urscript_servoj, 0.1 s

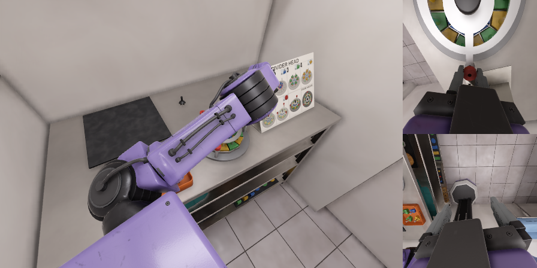R joints 151 45 65 107 -2 -123 99, 389 -170 385, 0 0 -100, 0 -100 0, 94. L joints 114 -8 -41 62 67 -80 136, 621 379 112, 0 0 -100, 56 83 0, 29. Torso joints 734. Base. Head 52 48. Camera 99 62 628, 41 53 -74, 79 -62 0
servoj([2.6322, 0.7839, 1.1424, 1.8699, -0.0432, -2.1470, 1.7302]) # right
rq_move(0) # right
servoj([1.9912, -0.1469, -0.7220, 1.0775, 1.1760, -1.4035, 2.3736]) # left
rq_move(175) # left
set_torso([0.734])
set_base([0.000, 0.000, 0.0000])
set_head([0.9063, 0.8375])

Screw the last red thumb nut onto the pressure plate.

servoj([2.6320, 0.7852, 1.1421, 1.8702, -0.0433, -2.1474, 1.7298]) # right
servoj([1.9858, -0.1479, -0.7202, 1.0787, 1.1760, -1.3940, 2.3744]) # left
rq_move(255) # left
set_base([0.000, 0.000, -0.0004])
